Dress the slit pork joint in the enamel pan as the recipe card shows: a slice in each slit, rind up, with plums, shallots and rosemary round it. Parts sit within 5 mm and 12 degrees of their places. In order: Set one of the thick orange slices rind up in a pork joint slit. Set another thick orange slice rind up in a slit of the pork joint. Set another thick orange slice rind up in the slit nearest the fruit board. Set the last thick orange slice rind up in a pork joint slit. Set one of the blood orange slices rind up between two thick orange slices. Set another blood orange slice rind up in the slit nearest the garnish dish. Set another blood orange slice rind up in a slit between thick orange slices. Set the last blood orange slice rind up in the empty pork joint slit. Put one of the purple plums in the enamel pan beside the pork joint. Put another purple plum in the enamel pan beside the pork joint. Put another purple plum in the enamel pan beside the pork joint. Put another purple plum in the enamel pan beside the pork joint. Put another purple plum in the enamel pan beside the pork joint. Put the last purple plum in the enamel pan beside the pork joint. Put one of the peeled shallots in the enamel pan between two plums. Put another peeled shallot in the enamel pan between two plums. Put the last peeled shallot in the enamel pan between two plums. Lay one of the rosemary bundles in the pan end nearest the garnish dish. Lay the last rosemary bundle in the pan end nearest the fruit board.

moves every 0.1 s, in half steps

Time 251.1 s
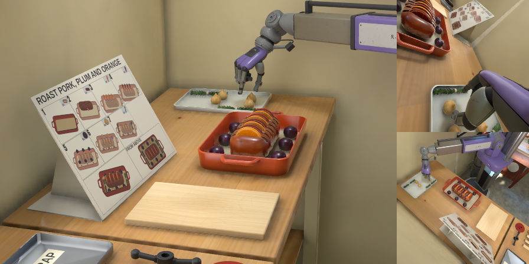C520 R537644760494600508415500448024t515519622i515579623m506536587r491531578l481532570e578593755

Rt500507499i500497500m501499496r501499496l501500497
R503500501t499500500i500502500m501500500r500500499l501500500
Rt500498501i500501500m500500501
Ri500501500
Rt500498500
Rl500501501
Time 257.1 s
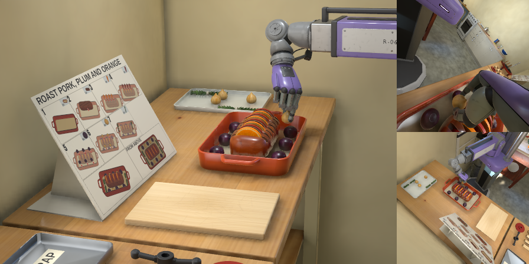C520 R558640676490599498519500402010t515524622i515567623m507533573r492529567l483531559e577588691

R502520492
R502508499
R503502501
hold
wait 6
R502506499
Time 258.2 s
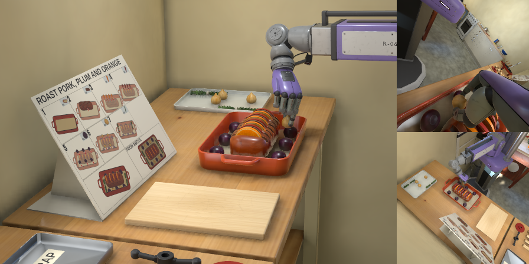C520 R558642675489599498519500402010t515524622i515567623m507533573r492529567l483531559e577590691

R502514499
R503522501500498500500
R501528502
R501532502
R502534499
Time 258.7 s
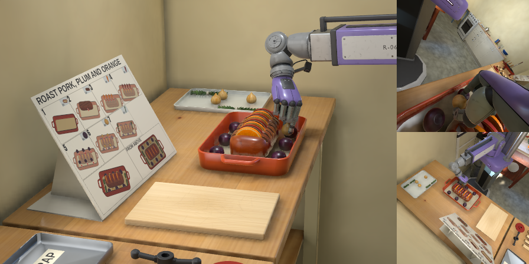C520 R558648675490599498520500402010t515524622i515567623m507533573r492529567l483531559e577595691

R503526501
R501518502t500508498i501494499r500500498
R501510502t500503500i500498500r500500499
Rt500499500i499500500r499500500l500500501
R503502501i500501500r500500501l499500500
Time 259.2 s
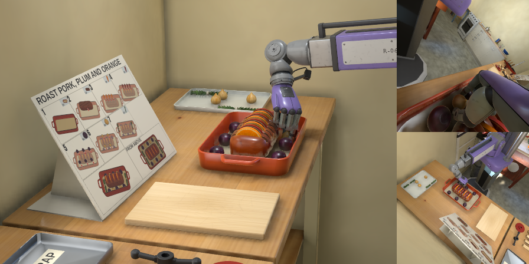C520 R558653675490599498520500402011t515524623i515569623m507533573r492529566l483531559e576599691

Rt500499500r500501500l501500500
Rt500499500i500501500r500500499l501500500
R502500499t500497500i500503500
Rt500496499i500505500m500501503r500500503l500500502
Rt500499499m499501508r500501507l499501505
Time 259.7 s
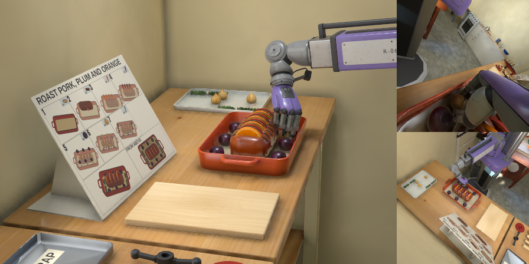C520 R559654675490599498520500402017t515520623i515572623m507533573r492529567l483531559e577599691

R501498502m499501506l500501508
Rr499502507l500501507
Rm500501503l500501506
Rm500501503l500500504
Rm500501503r500500501l500500503
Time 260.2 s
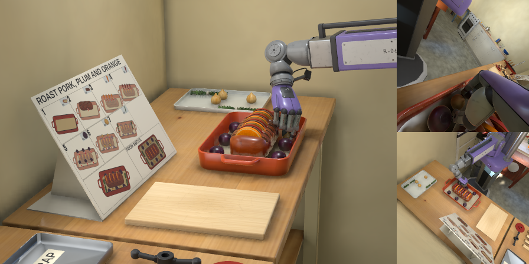C520 R558653675490599498520500402018t515521622i515574623m506534581r491531577l482532569e576599691

R503490501i500499500m500501503r500500501
R503474501m500501503
R502446504m500501503
R500418509m500501503
R495412537500508500500
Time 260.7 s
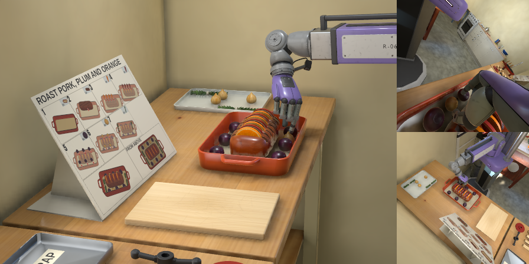C520 R558644676489599498520500402019t515521622i515574623m507536585r491531579l482532570e577592691

R487426577500522500500
R483454607500540500500t500498500i500502500
R481478617502552499500
R483498616503558496500i500502500
R482506614503562496500
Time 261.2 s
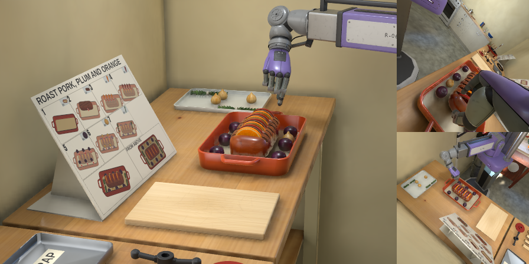C520 R554633699491600502486501401021t515519622i515575623m507536587r491531579l482532570e579583711

R482510614502562499500
R481512612502562499500
R479512613502562499500
R481512612503562496500
R482512614503562496500
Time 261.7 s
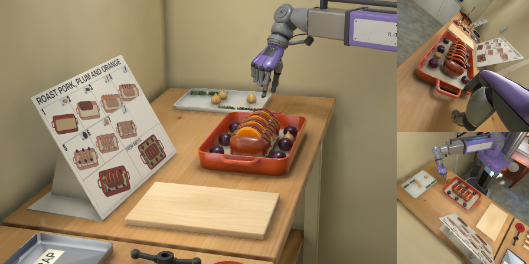C520 R550636725495600506442502419022t515519622i515576623m507536587r491531579l482532570e583585731

R482510614502562499500
R480510615502562499500
R480512615501564497500
R481514612501562497500
R481516612502558499500
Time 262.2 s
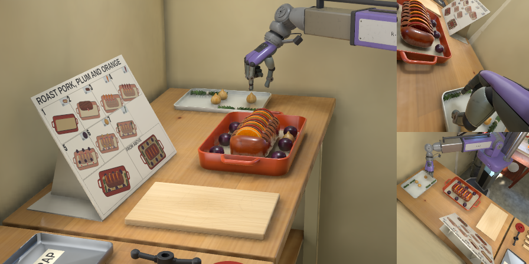C520 R544640756502600506407504464022t515519622i515576623m507536587r491531579l482532570e584587747

R484518600502546499500
R487520582502530499500
R490520558502516499500
R494518535
R498512517
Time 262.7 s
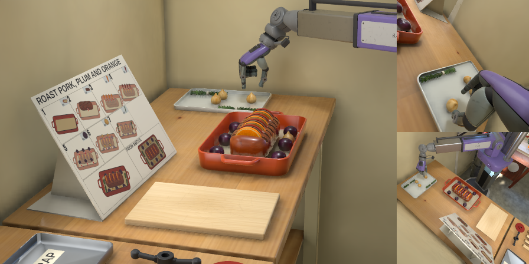C520 R541644775505600505401505487022t515519622i515576623m507536587r491531579l482532570e581591759

R502504504501500502500
R502500499
R502498499
hold
hold
R501508497
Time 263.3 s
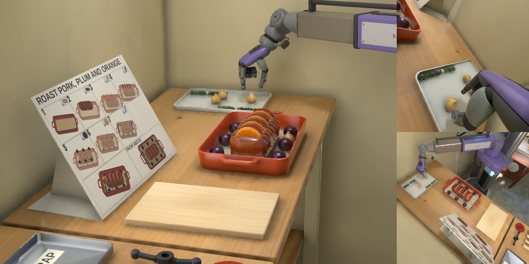C520 R541645776504600506401505488022t515519622i515576623m507536587r491531579l482532570e581592760

R499520498502498499500
R499534498
R500540500
R502536499
R502526499
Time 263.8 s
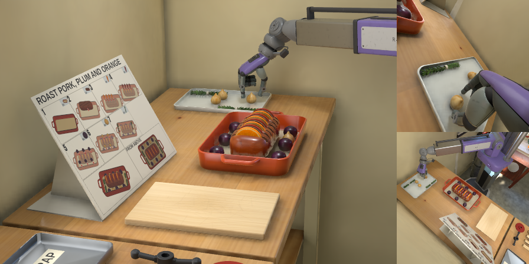C520 R541653775505600506401505487022t515519622i515576623m507536587r491531579l482532570e581599760

R502514499
R502504499
hold
Rt500502500i500497500
hold
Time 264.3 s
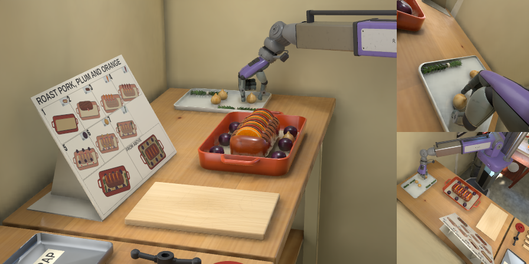C520 R541655775505600506401505487020t515520622i515574623m507536587r491531579l482532570e581601760

Rt501506499i501493499m500499498r500499497l501500499
Rt500501500i500498500m499500500r500500499l500501501
Rt500503500i500498500m500501501
Rt500503500i499499500m500501501
Ri500496500
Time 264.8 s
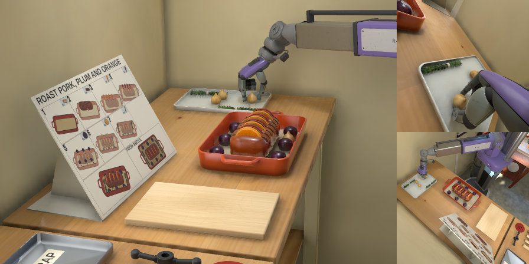C520 R541655775505600506401505487015t515523622i515571623m506536587r491532578l482532570e581601760

Rt500499500i500498500
Rt500504499i500496499m500499499r500499498l501500500
Rt501507499i501493499m500498496r500499496l501499496
Rl502499496
Rt501508498i501494499m500498496r500499496l502499496
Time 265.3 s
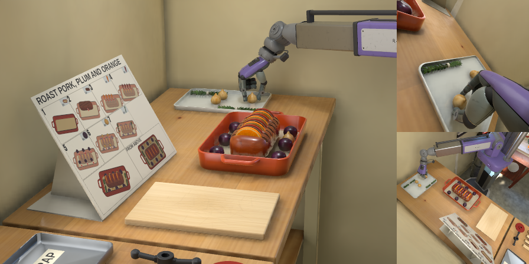C520 R541655775505600506401505487012t515524622i515569623m506535583r491531575l483531566e581601760

Rt500508498m500498496r500499496l501500496
Rm500498496r500499496l501499496
Ri500493499m500499496r500499496l501499496
Rt501507499m500499496r500499496l501500497
Ri501493499m500499496r500499496
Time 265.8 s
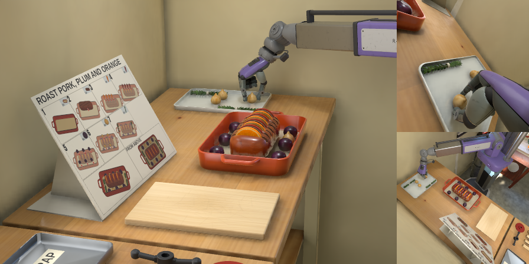C520 R541655775505600506401505487011t515525622i515569623m507533578r491529571l483530561e581601760

Rm500499496r500499496l500501498
hold
hold
R501482497t501507498m500501498r500500497
R502460499
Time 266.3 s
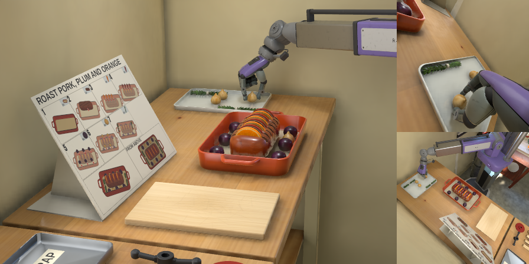C520 R541653775505600506401505487011t515525622i516568623m507532573r492528567l483531558e581600759

R502426499
R502402495
R504390466500496500500
R509400432503490501500
R511428394505472502500
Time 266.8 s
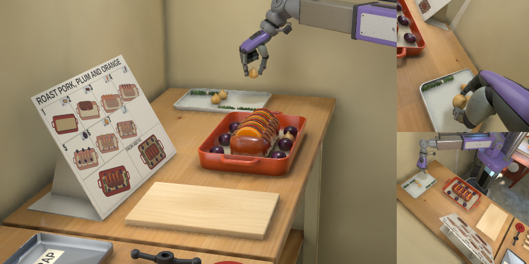C520 R542630767504600508402505482011t515525622i516568623m507533573r492528566l483531558e582581754

R512462371511456503500
R514488363512444505500
R515498360510440506500
R516504357507438505500
R516504357506438506500
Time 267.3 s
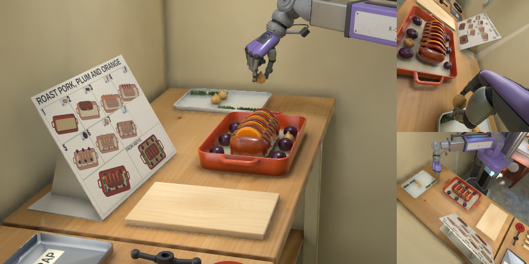C520 R545628732493598517421505439011t515525622i516568623m507533573r492528566l483531558e585577728

R515506355503436505500
R514506358501436502500
R512506359499436498500
R512504359495438496500
R512504359494438494500
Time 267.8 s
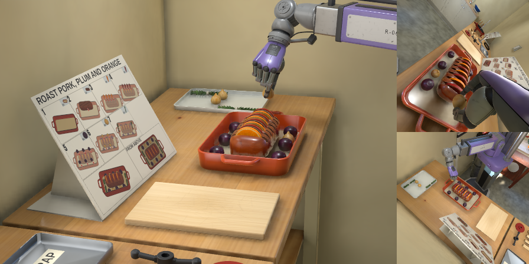C520 R547629697485598512464506407011t515525622i516568623m507533573r492528566l483531558e583578705

R513504361495438491500
R512506359495438487500
R511510360497440486500
R509522365498448488500
R510532376499460489500
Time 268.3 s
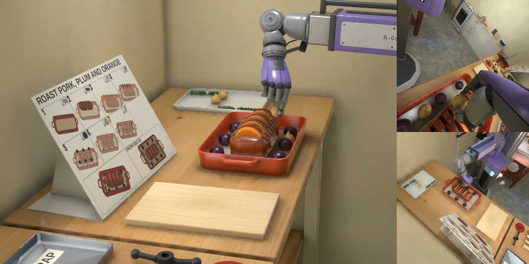C520 R550632662491599505512506401011t515525622i516568623m507533573r492528566l483531558e572580680

R509542407498476492500
R506546440
R503540471
R502528487
R501514497
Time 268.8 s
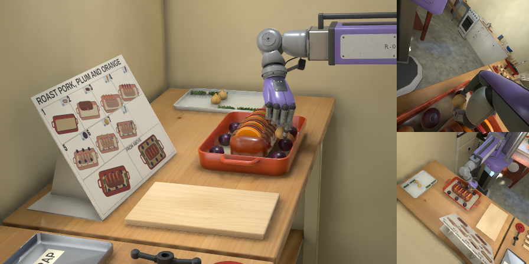C520 R551642651493600504520505402011t515525622i516568623m507533573r492528566l483531558e570588669

hold
hold
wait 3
R502500504
hold
hold
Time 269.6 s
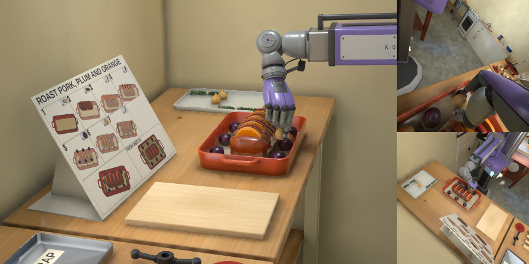C520 R551642651493600504519505402011t515525622i516568623m507533573r492528566l483531558e570589669

Rt502508498i500494499r500501498
hold
hold
hold
hold
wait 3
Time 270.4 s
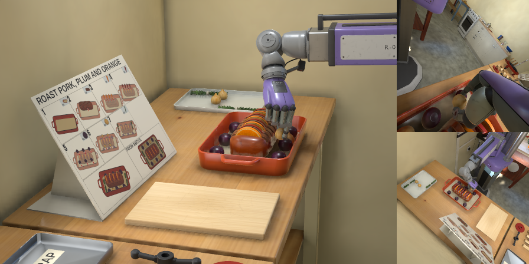C520 R551642651493600504519505402011t516525622i515569623m507533573r492529566l483531558e570589669

R502504504
R502512504
R502524504
R501532502t500507498
R501536502503500501500
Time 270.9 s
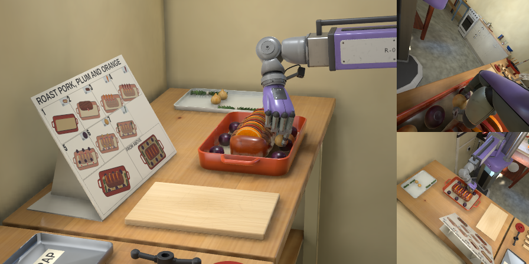C520 R551648651493600504519505402011t516525622i515569623m507533573r492529566l483531558e570593669

R503534501
R503528501500500500500
R503520501t500505499i501495500
R501510502t500502500i500498500r500500499
R501504502t500499500i500500499r500499500l500500501
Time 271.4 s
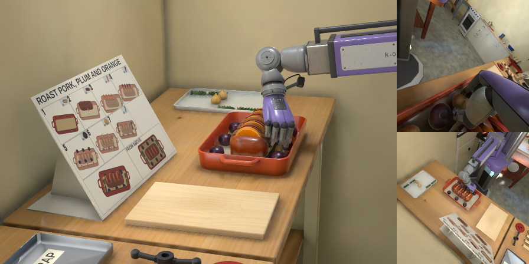C520 R551654651493600504520505402012t515524622i515569623m507533573r492529566l483531558e569598669

Rr499500500l499500500
R503500501t500499500i500501500r500500499l501500500
R503502501l501500500
Rl501500500
Rt500499500i500501500m500500502r500500501l500500502
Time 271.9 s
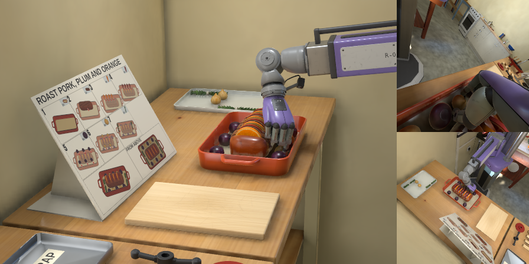C520 R551654651493600504519505402014t515523622i515570623m507533573r492529566l483531558e569599669

R503496501r500500502
Rm500501503r500500503l500500502
Ri500501500m500502505r500500503l500501504
Ri500502500m500503505r500500503l500500507
Rm500502509r499501503l500500505
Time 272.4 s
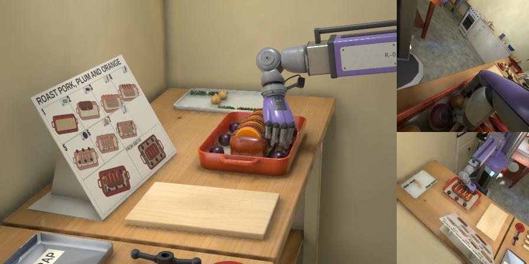C520 R551654651493600504519505402016t515522622i515572623m507535579r492529571l482531564e570598669

Rm500501506r499501503l500500506
Rm499501506r499501503l500501506
Rr500501503l500500504
Rr500501503l500501502
Rm500500501r500501502l500501502
R501494502
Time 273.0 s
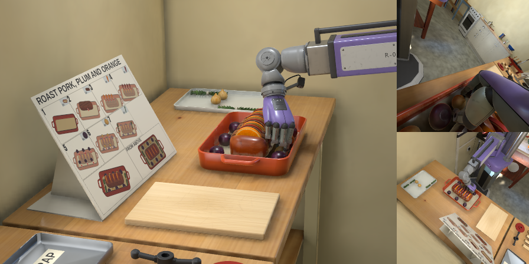C520 R551654651493600504519505402017t515522622i515573623m506536586r491531577l482532569e570598669

R501480502
R501456502
R499424507
R495406525501504502500
R488412566499512503500
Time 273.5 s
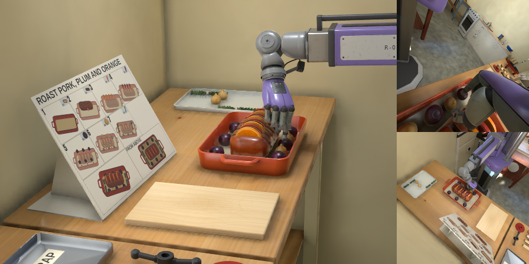C520 R551643652493600504519506402017t515522622i515573623m506536587r491531578l482532570e569588670

R479430604497526506500
R472456629497542511500t500497500i500503500
R468474638499554514500
R469486640501560515500
R470492641502560512500
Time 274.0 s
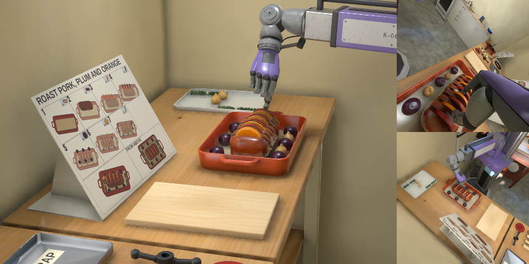C520 R543630683486599506482504402021t515519622i515575623m506536587r491531578l482532570e573579695

R469494640504560512500
R465494642503562510500
R467492641504562507500
R466492643503564505500
R465492642502564504500
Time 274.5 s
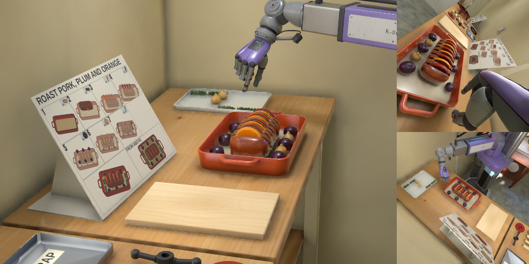C520 R534628718486598516435503424021t515519622i515576623m506536587r491531578l482532570e576579718

R465492642498562501500
R465492642497562499500
R464492644496562500500
R465494642493562499500
R466496643491562500500
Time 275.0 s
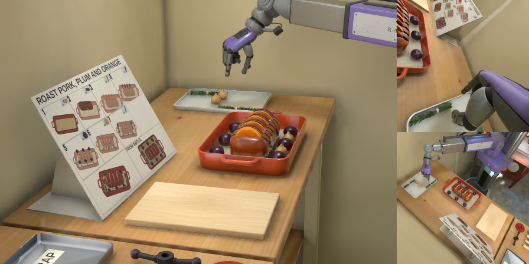C520 R526627753496599516405501467021t515519622i515576623m506536587r491531578l482532570e571577740

R465502642491558500500
R468518638494548501500
R472544620496530502500
R478568594
R488574554501504502500
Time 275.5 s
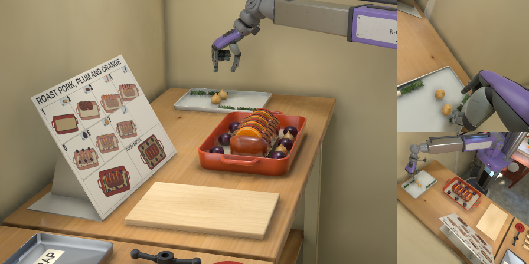C520 R519632782500600510400500500021t515519622i515576623m506536587r491531578l482532570e562584764

R495564521
R502544504
R503530501
hold
hold
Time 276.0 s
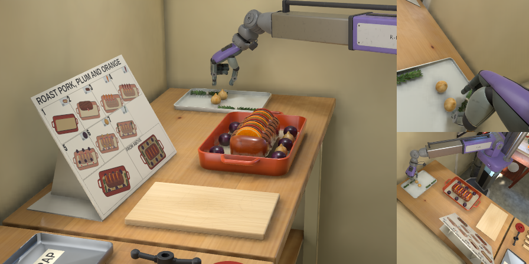C520 R517645787500599510400500501021t515519622i515576623m506536587r491531578l482532570e562593766

hold
hold
hold
hold
R502498499
hold
R503498496
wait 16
R502506499
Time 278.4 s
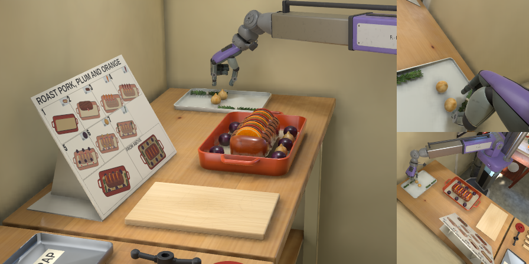C520 R517645787500599511400500501021t515519622i515576623m506536587r491531578l482532570e562593766

R502518499499502498500
R502532499
R502540499500500500500
R502538499
R503528501
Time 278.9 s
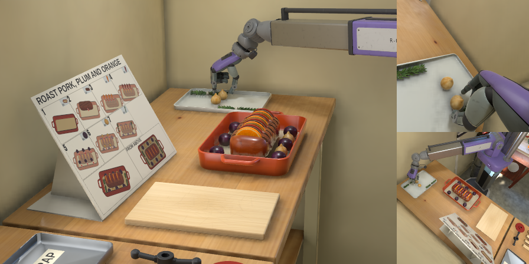C520 R517652787500599510400500501021t515519622i515576623m506536587r491531578l482532570e561600766

R502514499
R502502499
hold
Rt500504500i500496500
hold
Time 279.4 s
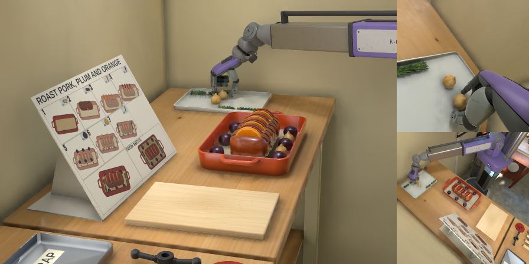C520 R517655787500599510400500501019t515521622i515574623m506536587r491531578l482532570e561602766

Ri500490499
Rt500504500i501490499
Rt500504500
Rt500504499i500497500m500500499r500500499
Rt501509498i501494499m500498496r500499496l501499497
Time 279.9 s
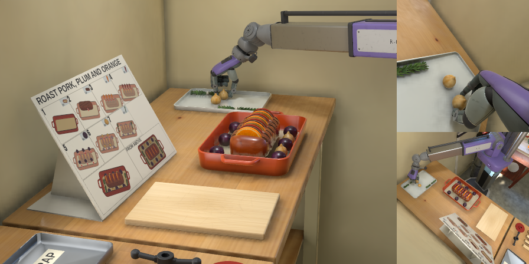C520 R517655787500599510400500501014t515523622i515568623m506536586r491531578l482532570e561602766

Rl502499496
Rt501509498i501491499m500498496r500499496
Rm501498496r500499496l502500496
Rm501498496r500499496l501499496
Rt500508498m500499496r500499496l501499496
